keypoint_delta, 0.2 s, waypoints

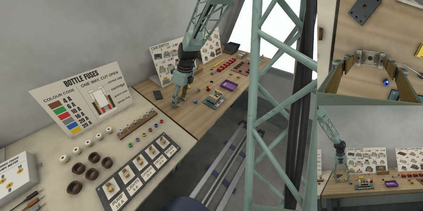R 149 572 602, 0 100 0, 66 0 75, 99. Base. Camera 602, 0 72 69, 100 0 0

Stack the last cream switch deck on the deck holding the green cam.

R542455504505500505497499497 B500500500
